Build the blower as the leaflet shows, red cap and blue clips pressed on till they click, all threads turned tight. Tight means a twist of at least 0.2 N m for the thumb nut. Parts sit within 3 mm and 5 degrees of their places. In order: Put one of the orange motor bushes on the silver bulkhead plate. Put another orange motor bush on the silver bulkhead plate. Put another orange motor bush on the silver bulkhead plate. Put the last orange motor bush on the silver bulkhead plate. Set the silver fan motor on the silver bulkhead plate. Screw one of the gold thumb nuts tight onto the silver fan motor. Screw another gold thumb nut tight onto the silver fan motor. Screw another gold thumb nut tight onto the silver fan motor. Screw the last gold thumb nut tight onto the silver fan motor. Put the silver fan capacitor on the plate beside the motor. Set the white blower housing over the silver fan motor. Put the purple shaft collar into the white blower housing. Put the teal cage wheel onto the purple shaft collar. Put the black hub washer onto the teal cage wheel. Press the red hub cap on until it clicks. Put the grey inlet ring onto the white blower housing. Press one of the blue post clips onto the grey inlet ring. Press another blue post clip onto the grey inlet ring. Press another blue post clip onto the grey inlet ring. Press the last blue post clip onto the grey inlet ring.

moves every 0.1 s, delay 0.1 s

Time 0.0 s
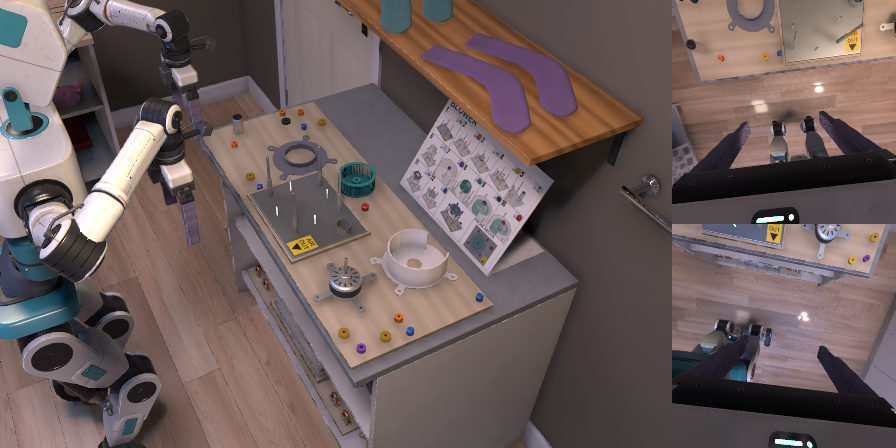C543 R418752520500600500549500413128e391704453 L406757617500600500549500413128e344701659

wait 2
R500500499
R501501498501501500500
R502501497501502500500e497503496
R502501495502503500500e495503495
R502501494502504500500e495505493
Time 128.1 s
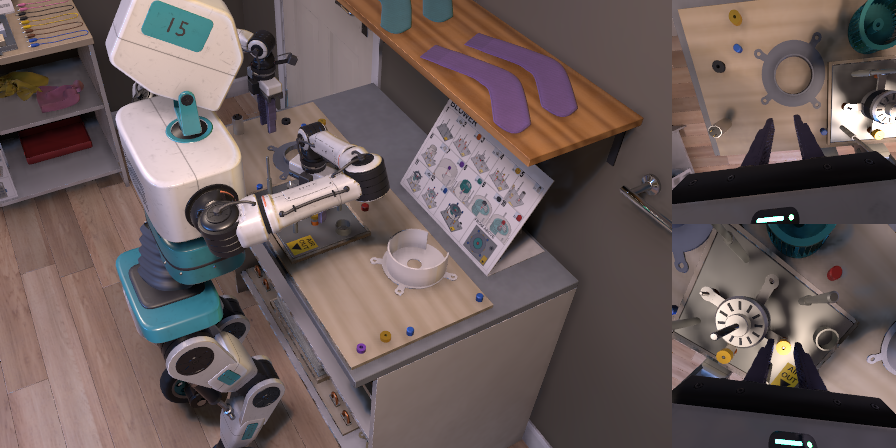C543 R485820597500600500587500451037e515730532 L450799671500600500552500414037e377729689

R500500500500485500500
R500500500
hold
R500500500500500500463
hold
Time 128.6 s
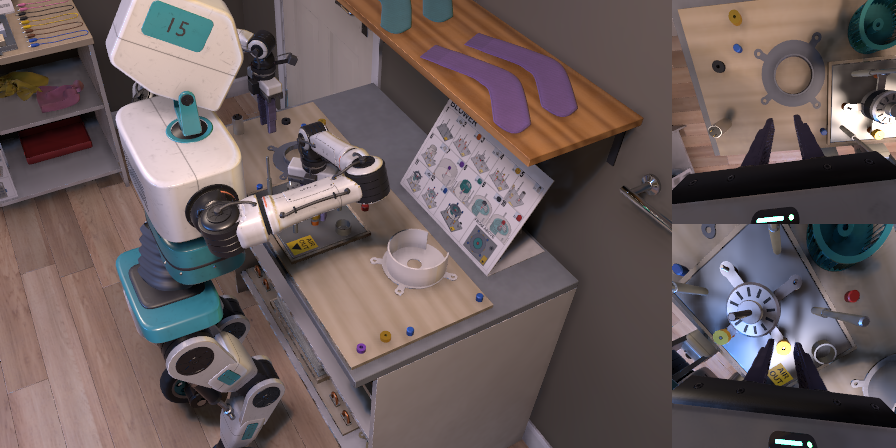C543 R486820598500600500596500473037e516731532 L450799671500600500552500414037e377729689

hold
hold
hold
hold
R501500500500502500500
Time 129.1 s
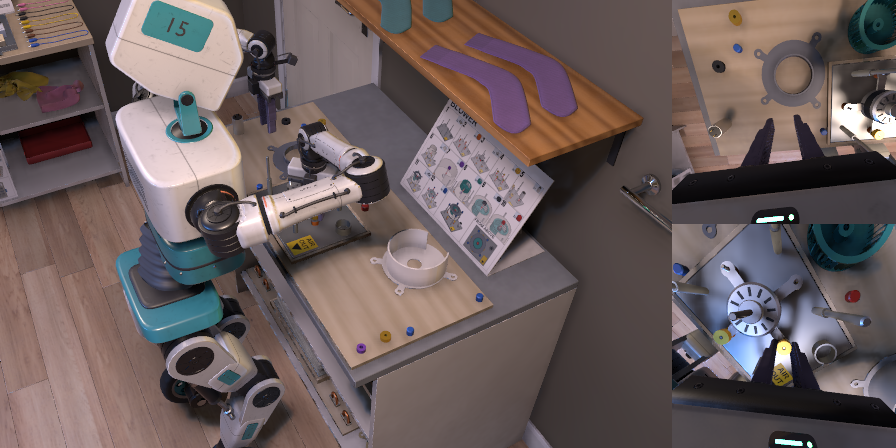C543 R485820598500600500596500473024e516731532 L450799671500600500552500414037e377729689

R501500500500518500500
R501500500500539500500
R501500500499551500500e498492502
R501500500499554500500
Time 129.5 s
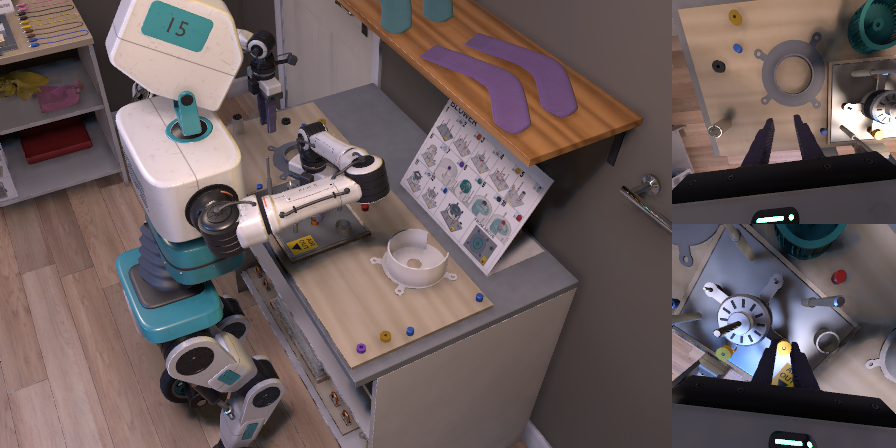C543 R485820598500600500573500431024e515730532 L450799671500600500552500414037e377729689

R501500500500554500500
R501500500500554500500
R501500499500553500500
R501500499500553500500
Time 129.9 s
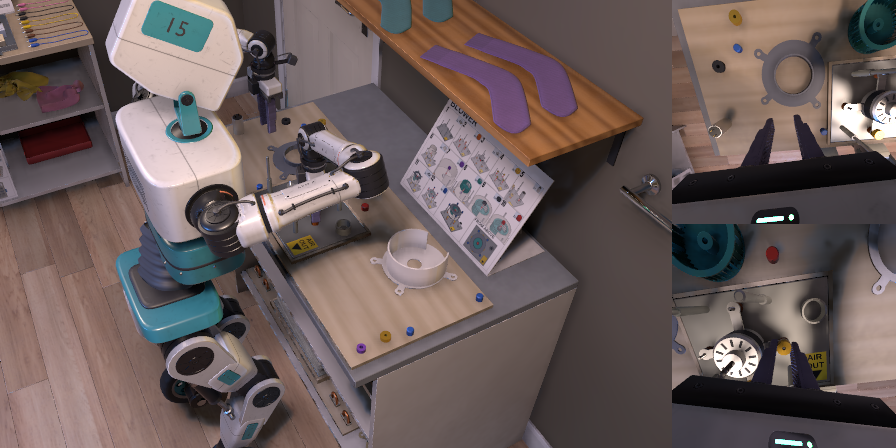C543 R485820598500600500510500401024e515729533 L450799671500600500552500414037e377729689

R501500499500554500500e497492503
R501500499500554500500
R501500499500554500500
R501500499499554500500
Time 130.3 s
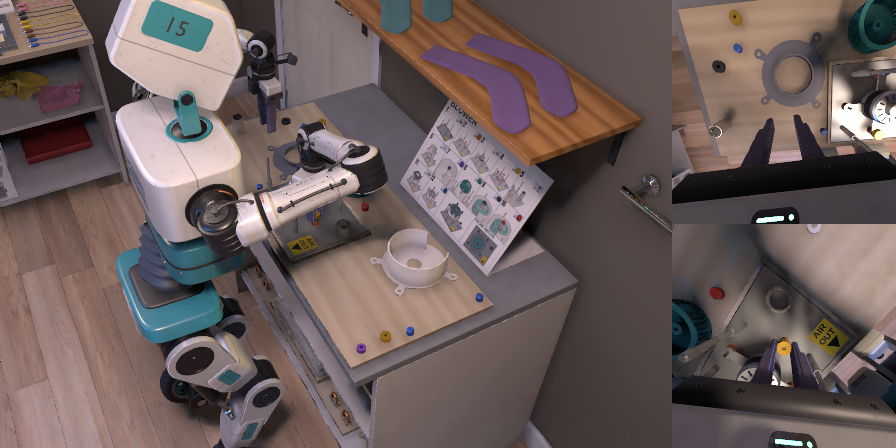C543 R485820598500600500436500423024e514726533 L450799671500600500552500414037e377729689

R501500499499554500500
R501500499500554500500e497491502
R501500499500553500500
R500500499499553500500
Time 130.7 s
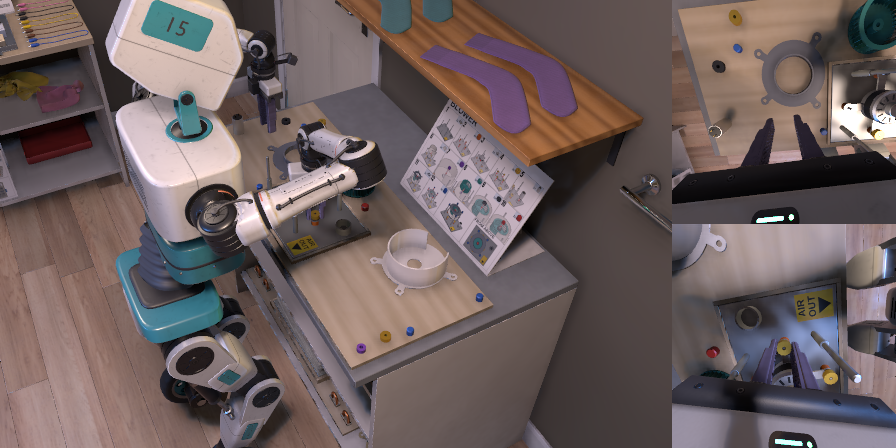C543 R486820598500600500400500503024e513723534 L450799671500600500552500414037e377729689

R500500499499554500500
R500500499500554500500e495489503
R500500499500553500500
R500500499500553500500
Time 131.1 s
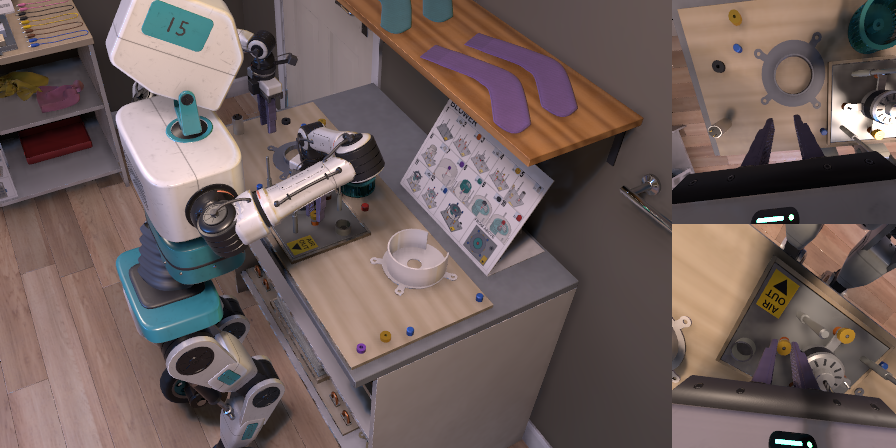C543 R486820598500600500426500568024e512720535 L450799671500600500552500414037e377729689

R500500499500553501500
R500500499500553501500
R500500499500553500500e492487505
R500500499500553500500
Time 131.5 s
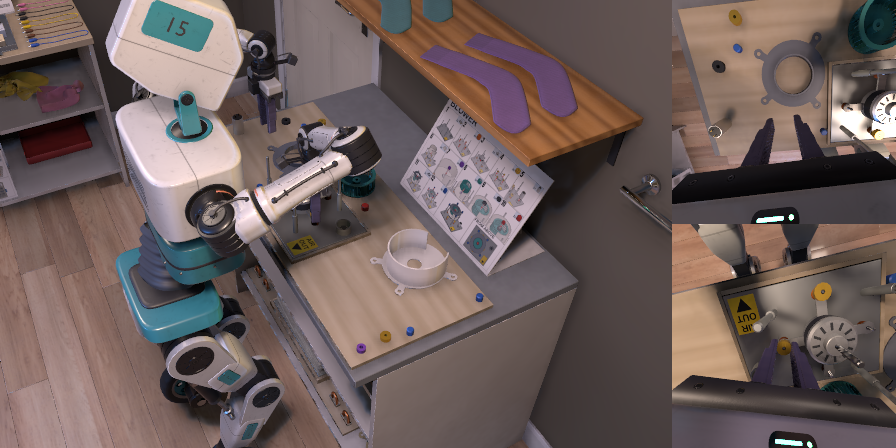C543 R486820598500600500497500600024e510716536 L450799671500600500552500414037e377729689

R500500499500553500500
R500500499500552500500
R500500500500536500500
R500500500500514500500
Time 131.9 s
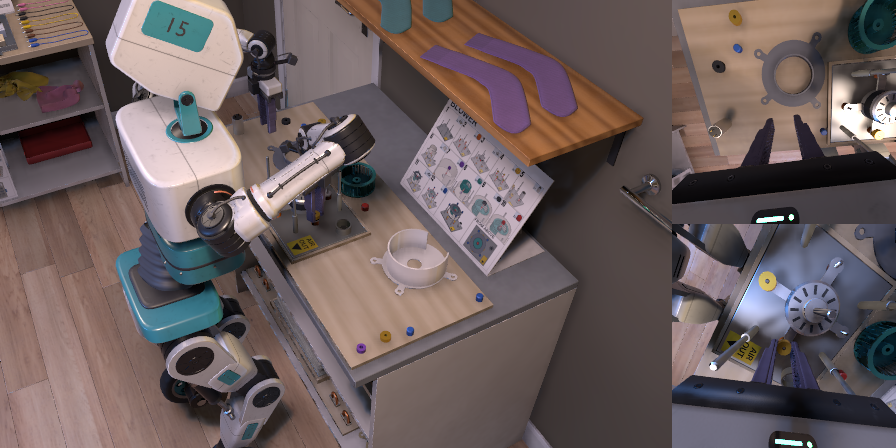C543 R486820598500600500567500574024e506711538 L450799671500600500552500414037e377729689

hold
hold
R500500500500500500512
hold
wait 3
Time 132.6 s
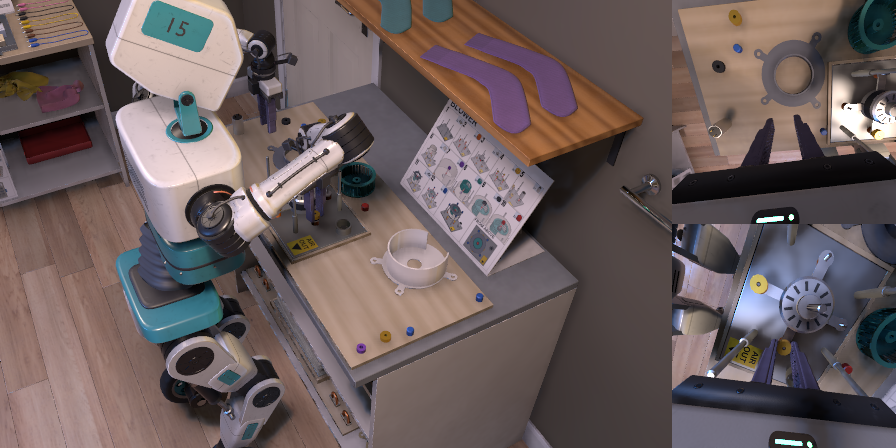C543 R486820598500600500572500570036e505710539 L450799671500600500551500414037e377729689

hold
R500500500500491500500
R500500500500469500500
R500500500500452500500
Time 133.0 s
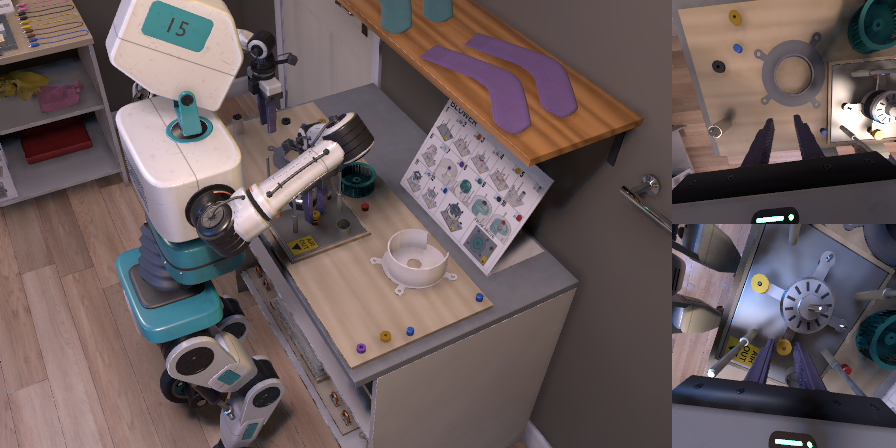C543 R486820598500600500563500578036e507711538 L450799671500600500552500414037e377729689

R500500500500445500500
R500500500500444500500
R500500500500444500500
R500500500500444500500e505508497
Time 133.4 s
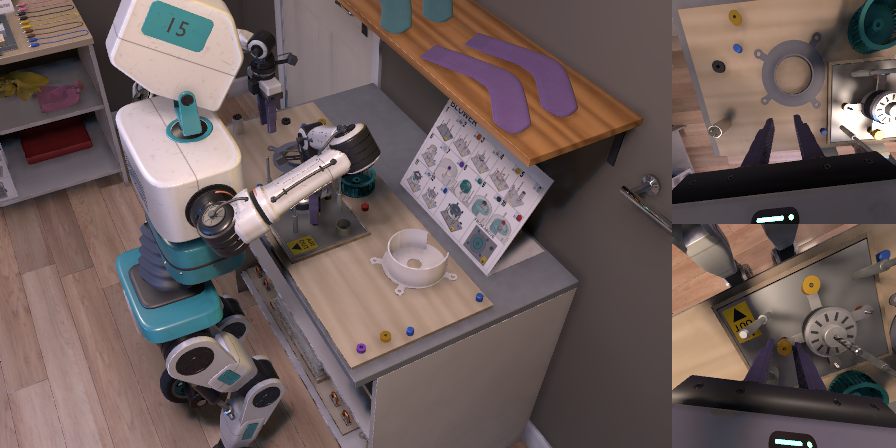C543 R486820598500600500486500599036e510717536 L450799671500600500552500414037e377729689

R500500500500444500500
R500500501500445500500
R500501500500445500500
R500500500501444500500
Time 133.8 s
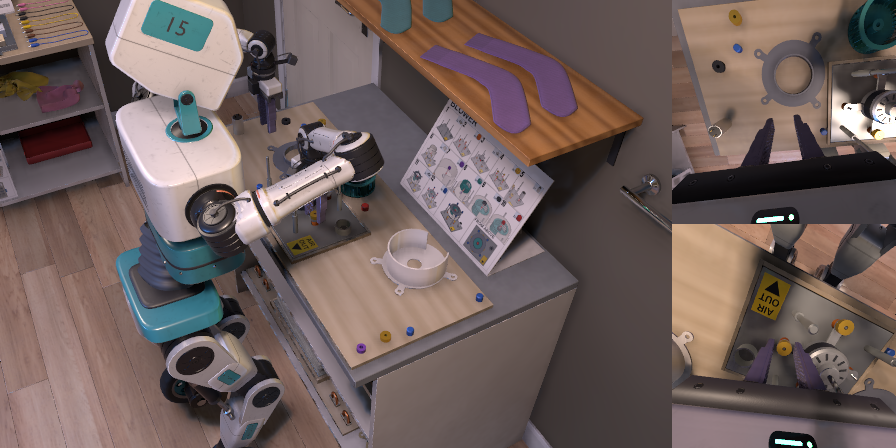C543 R486820598500600500417500555036e512721535 L450799671500600500552500414037e377729689

R500500499500444500500
R500500500500444500500e502505498
R500500500500444500500
R500500500500444500500
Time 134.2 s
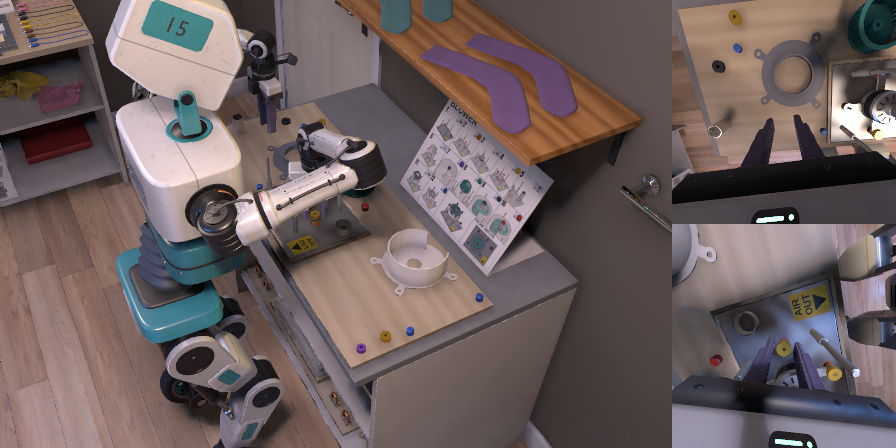C543 R486820598500600500403500474036e513724534 L450799671500600500552500414037e377729689

R500500500500444500500
R500500500500445500500
R500500500500445500500e501503499
R500500500500444500500
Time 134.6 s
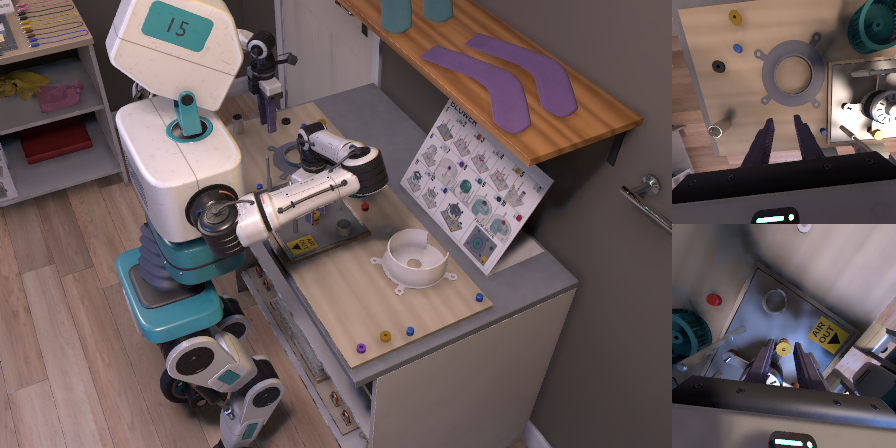C543 R486820598500600500455500411036e515727533 L450799671500600500552500414037e377729689

R500500500500444500500
R500500500500444500500
R500500500500444500500
R500500500500444500500
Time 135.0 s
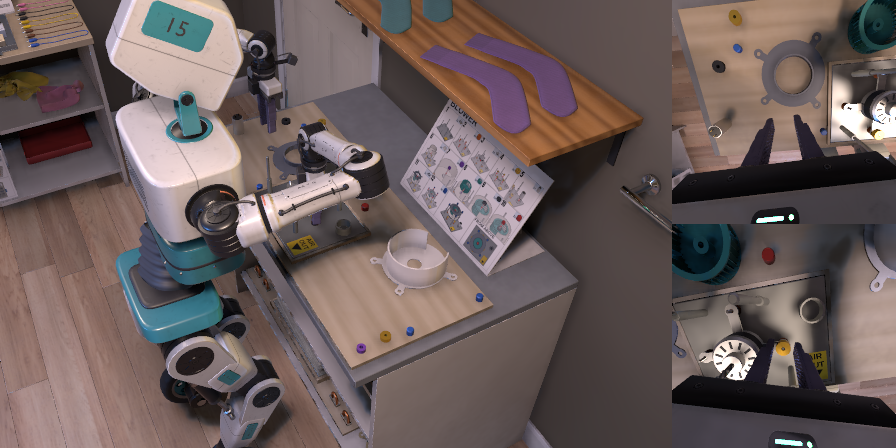C543 R486820598500600500537500407036e515730532 L450799671500600500552500414037e377729689

R500500500500444500500e500502501
R500500500500444499500
R500500500500445499500
R500500500500453500500
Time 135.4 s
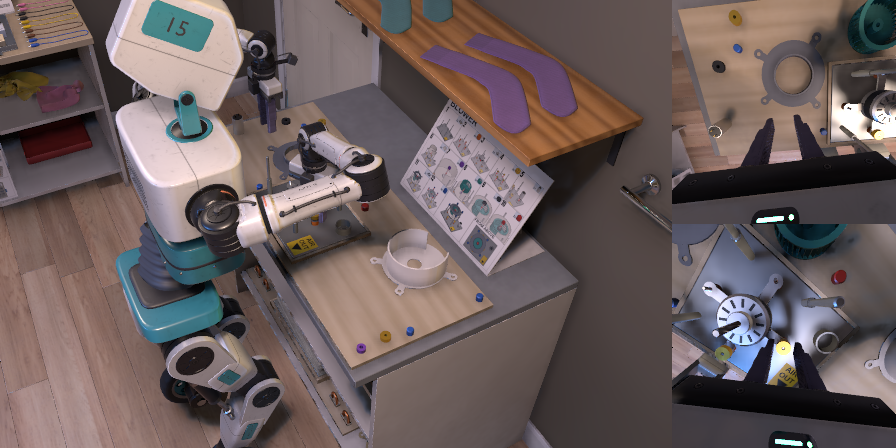C543 R485820598500600500594500467036e516731532 L450799671500600500552500414037e377729689

R500500500500474500500
hold
hold
hold
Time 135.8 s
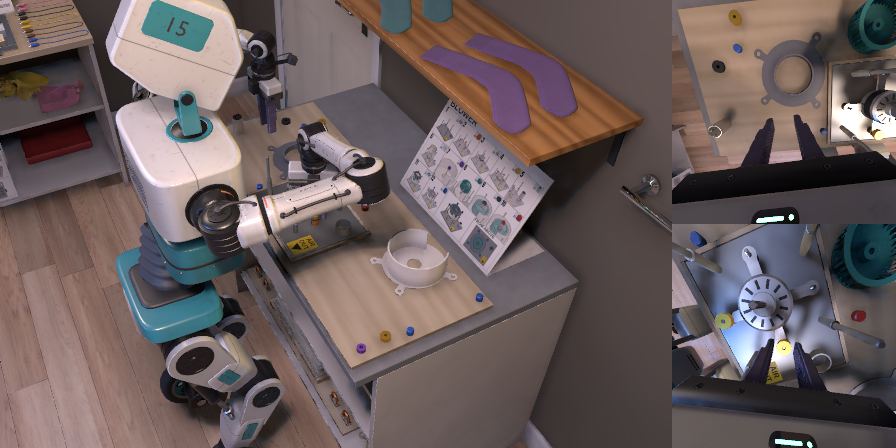C543 R485820598500600500600500499036e516732532 L450799671500600500552500414037e377729689

R500500500500500500464
hold
hold
hold
hold
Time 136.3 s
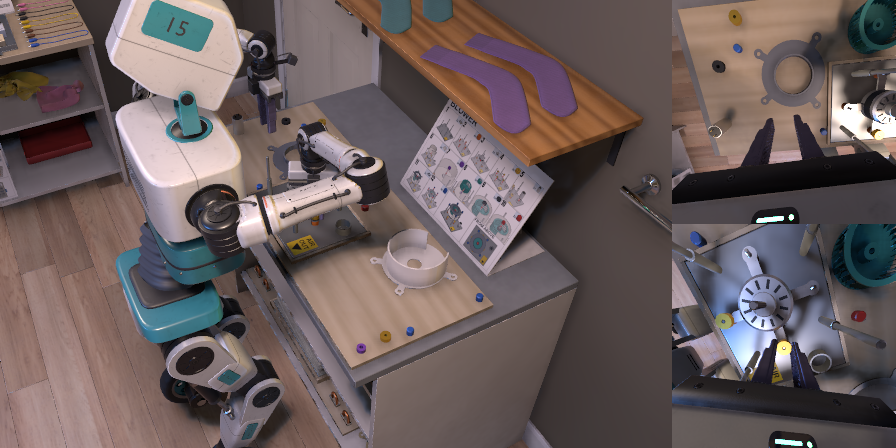C543 R485820598500600500600500499024e516732532 L450799671500600500552500414037e377729689

hold
R500500500500509500500
R500500500500529500500
R500500500500545500500e499496501
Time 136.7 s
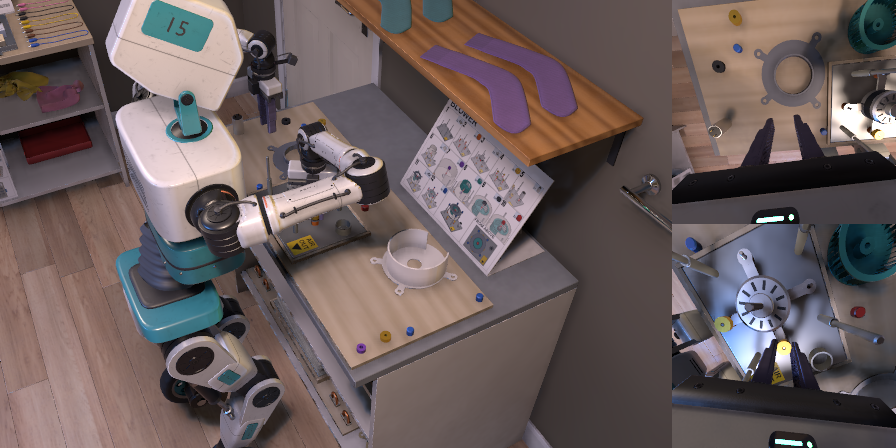C543 R485820598500600500598500480024e516732532 L450799671500600500552500414037e377729689

R501500500500550500500
R501500500500551500500
R501500500500552500500e499494500
R501500500500552500500
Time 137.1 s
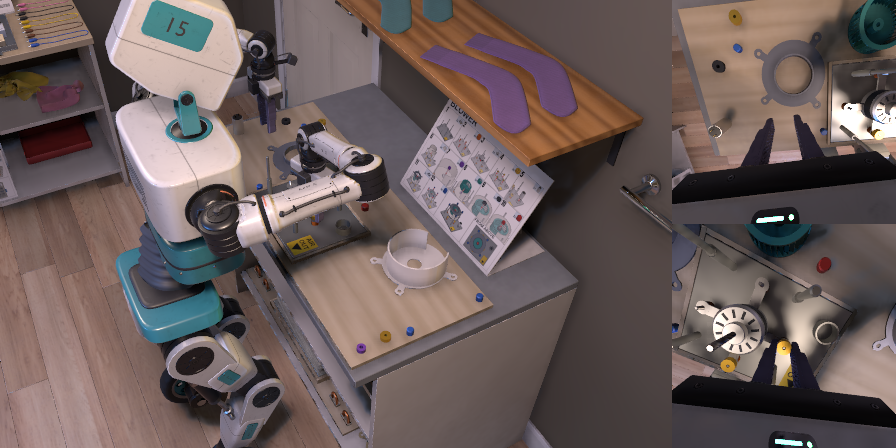C543 R485820598500600500564500423024e516731532 L450799671500600500552500414037e377729689

R501500500500552500500
R501500500500552500500e499494500
R501500499500552500500
R501500499500552500500
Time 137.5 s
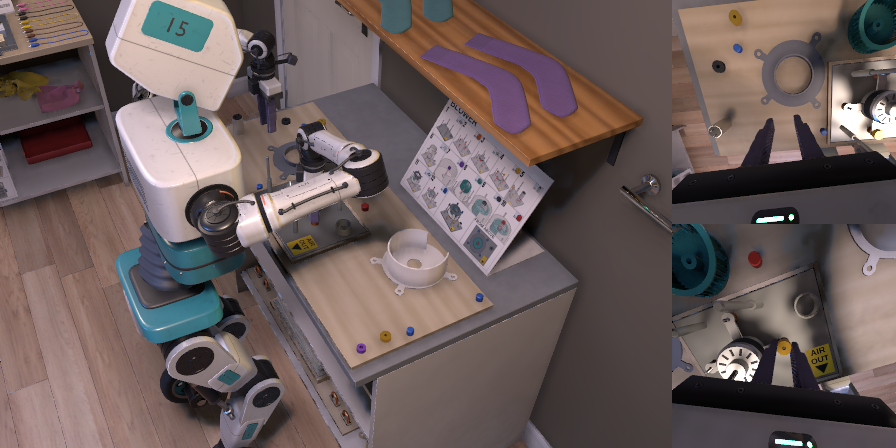C543 R485820598500600500481500402024e515728533 L450799671500600500552500414037e377729689

R501500499500552500500
R501500499500552500500e498493501
R501500499500552500500
R501500499500552500500
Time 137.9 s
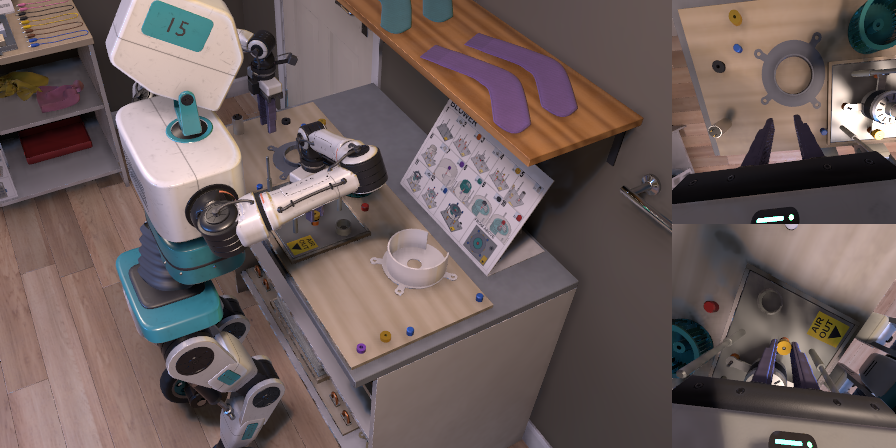C543 R485820598500600500417500444024e514725534 L450799671500600500552500414037e377729689

R501500499500552500500
R501500499500552500500e497491501
R500500498500552500500
R500500498500552500500
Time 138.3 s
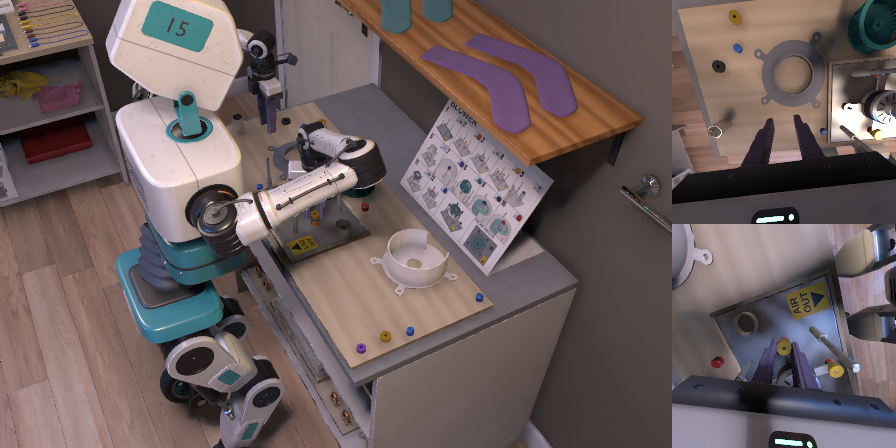C543 R486820598500600500402500519024e513722534 L450799671500600500552500414037e377729689

R500500498500552500500
R500500499500552500500
R500500499500552500500e495489504
R500500499500551500500
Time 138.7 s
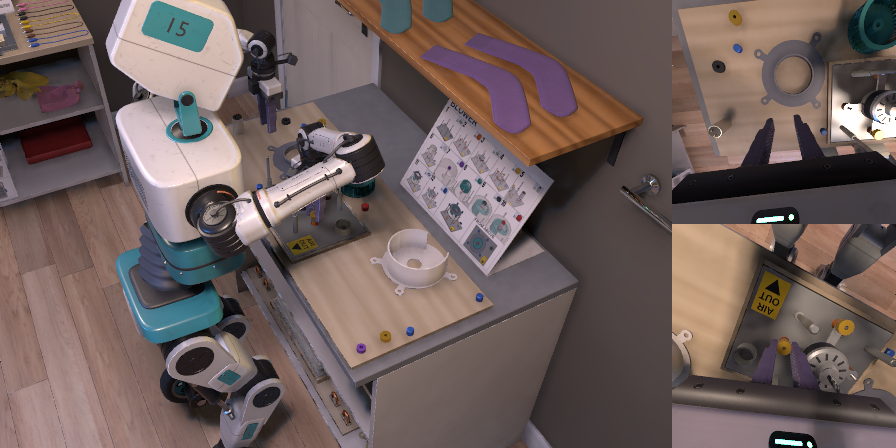C543 R486820598500600500436500577024e512720535 L450799671500600500552500414037e377729689

R500500499500551500500
R500500499500552500500
R499500499500552501500
R499500499500552501500e492488505
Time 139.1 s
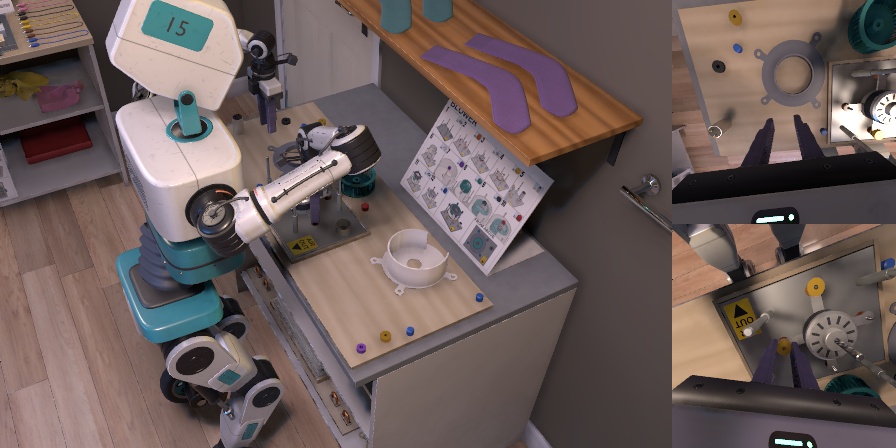C543 R486820598500600500509500600024e509716537 L450799671500600500551500414037e377729689

R499500499500552500500
R500500500500544500500
R500500500500524500500
hold
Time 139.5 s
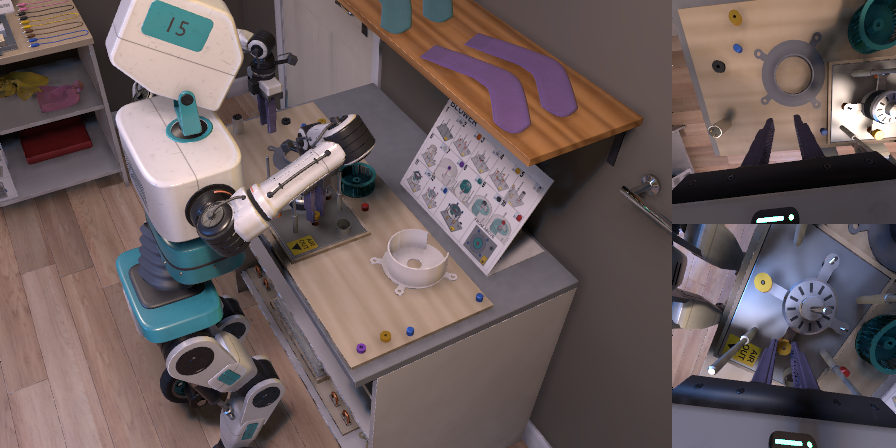C543 R486820598500600500571500570024e506710539 L450799671500600500552500414037e377729689

hold
R500500500500500500512
hold
hold
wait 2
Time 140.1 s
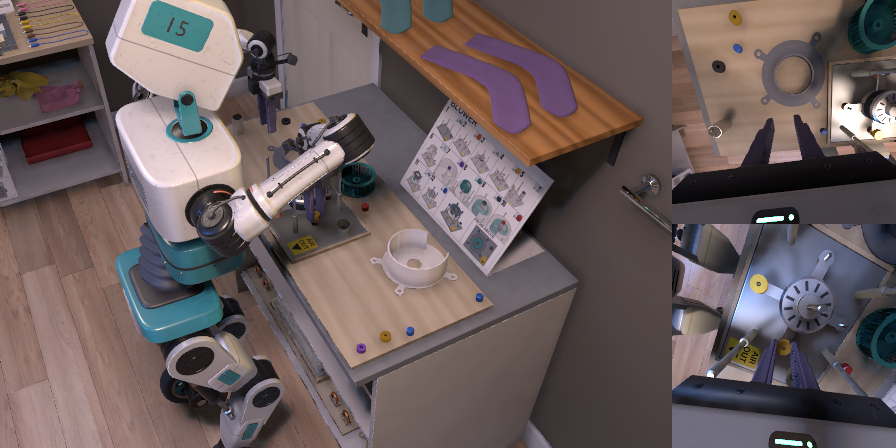C543 R486820598500600500572500570036e506710539 L450799671500600500552500414037e377729689

hold
R500500500500498500500
R500500500500480500500
R500500500500458500500
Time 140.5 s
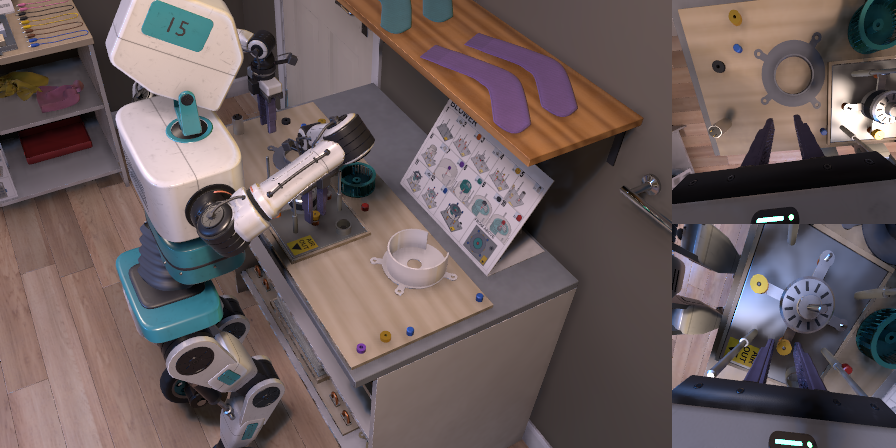C543 R486820598500600500568500573036e507711538 L450799671500600500552500414037e377729689

R500500500500447500500
R500500500500444500500
R500500500500443500500
R500500500500443500500
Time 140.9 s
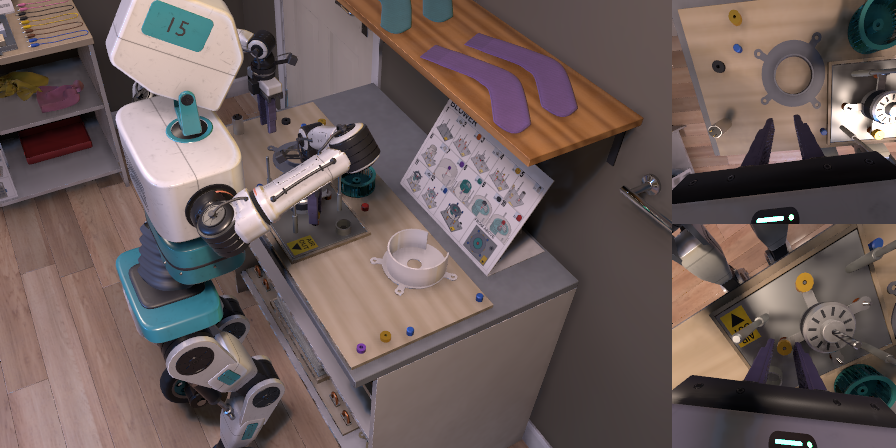C543 R485820598500600500495500600036e510717536 L450799671500600500551500414037e377729689

R500500500500444500500
R500500500500444500500
R500500500500443500500e503507498
R500500500501443500500
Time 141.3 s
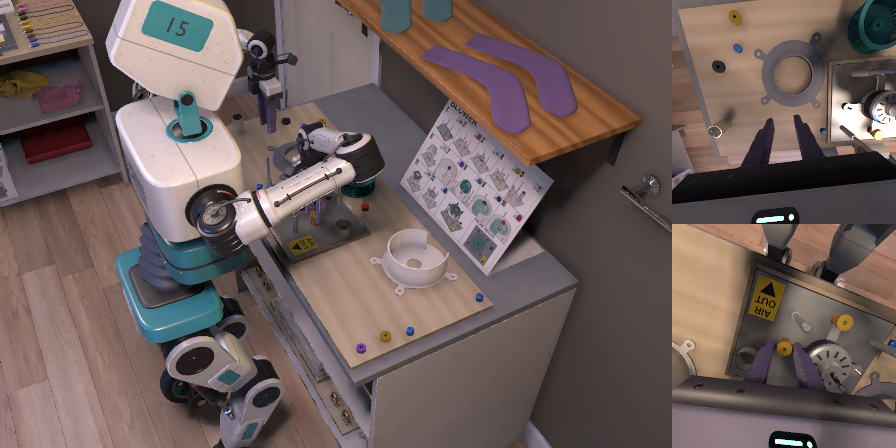C543 R486820597500600500429500570036e512721535 L450799671500600500552500414037e377729689

R500500500500444500500
R500500500500444500500
R500500500500443500500
R500500500500443500500e502506499
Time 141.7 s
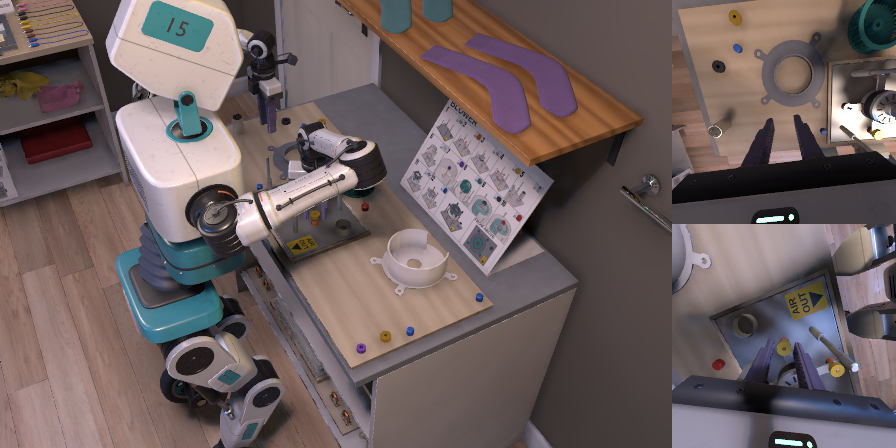C543 R486820598500600500402500481036e514725533 L450799671500600500552500414037e377729689

R500500500500444500500
R500500500500444500500
R500500500500443500500e501505500
R500500500500443500500
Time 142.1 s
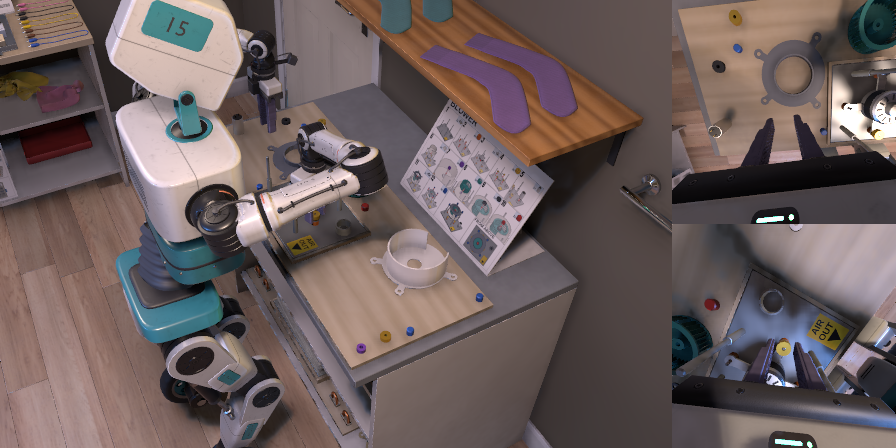C543 R486820598500600500441500419036e515727533 L450799671500600500552500414037e377729689

R500501500500444500500
R500501500500444500500
R500500500500443500500e501503499
R500500500500445500500
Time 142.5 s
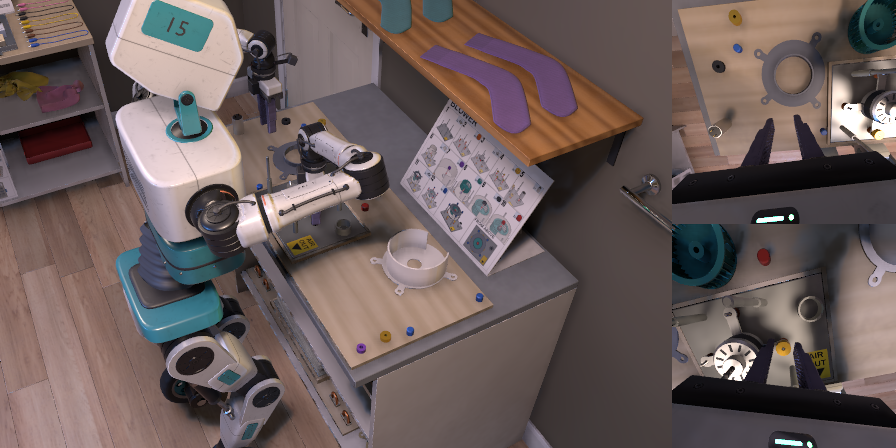C543 R486820598500600500533500405036e515730532 L450799671500600500551500414037e377729689

R500500500500463500500
R500500500500485500500
hold
hold
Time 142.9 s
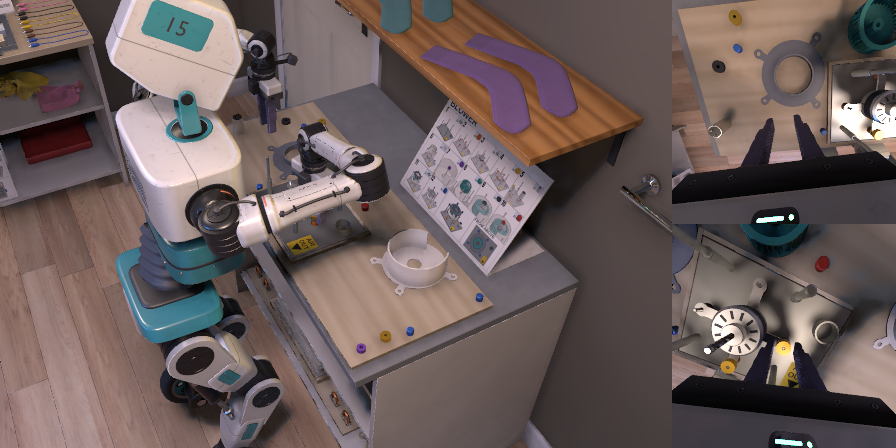C543 R486820598500600500570500429036e516731532 L450799671500600500552500414037e377729689

R500500500500501500464
hold
hold
hold
hold
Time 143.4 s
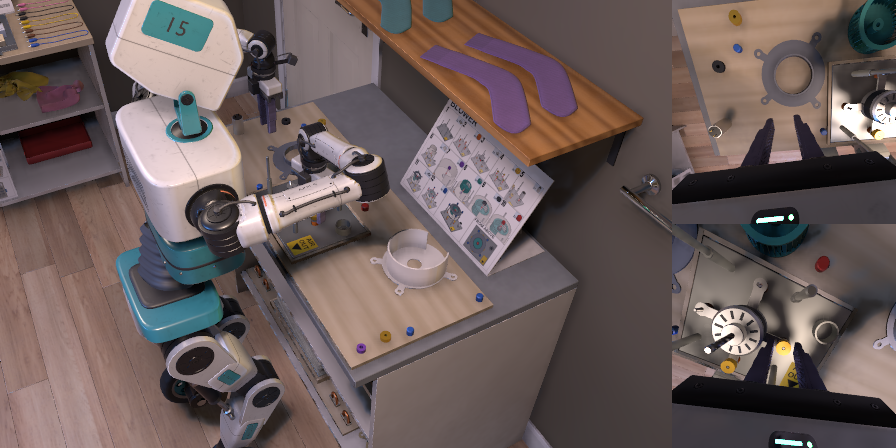C543 R486820598500600500570500428028e516731532 L450799671500600500552500414037e377729689

hold
R501500500500501500500
R501500500500518500500
R501500500500539500500
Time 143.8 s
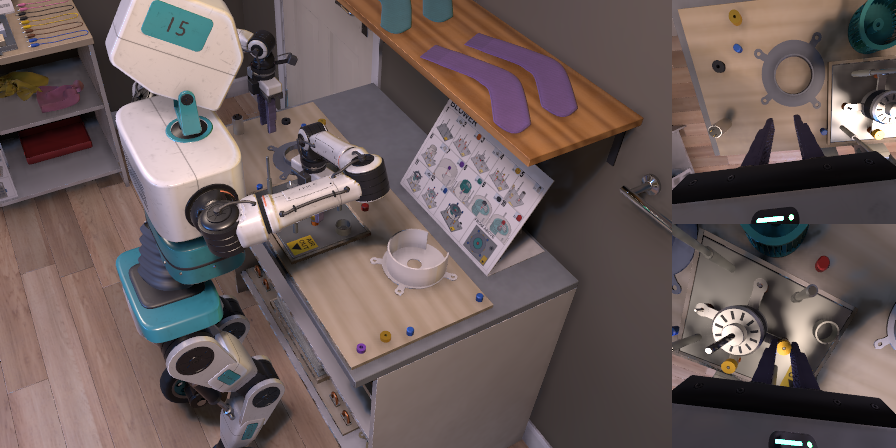C543 R485820598500600500567500426024e516731532 L450799671500600500552500414037e377729689

R501500500500551500500e498494502
R501500499500554500500
R501500499500554500500
R501500499499554500500
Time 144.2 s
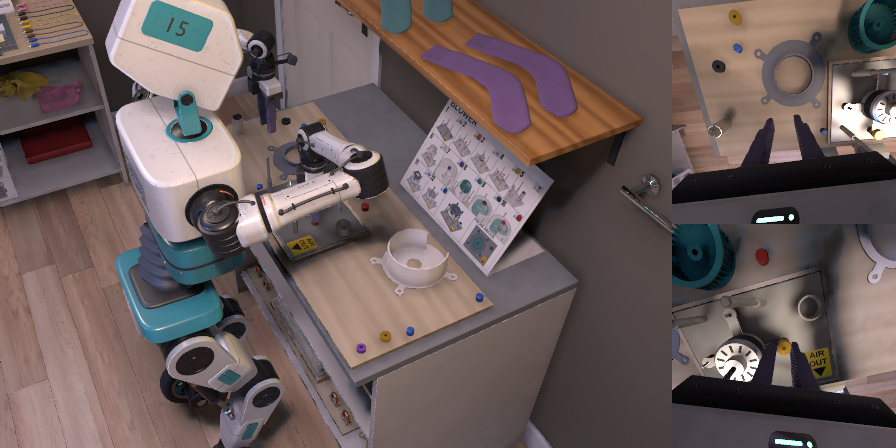C543 R485820598500600500489500401024e515728533 L450799671500600500552500414037e377729689

R501500499500554500500e498492501
R501500499500554500500
R501500499499554500500
R501500499500555500500
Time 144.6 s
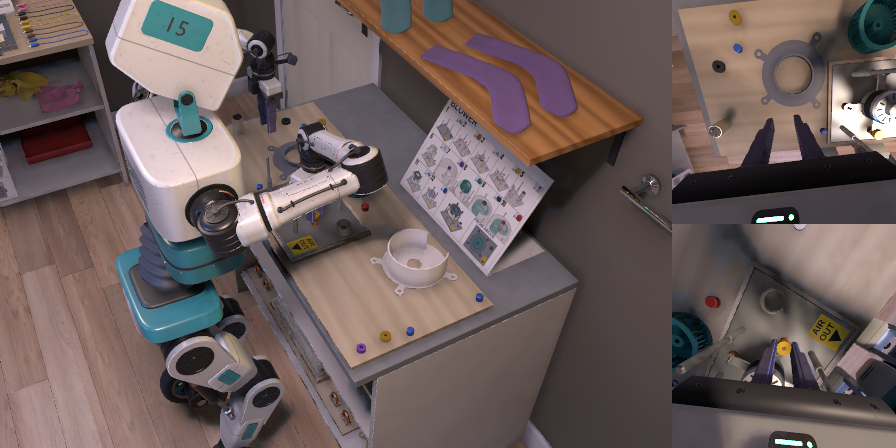C543 R485820598500600500427500431024e514726533 L450799671500600500552500414037e377729689

R501500499500555500500e497492502
R501500499500554500500
R500500499500554500500
R500500499500554500500
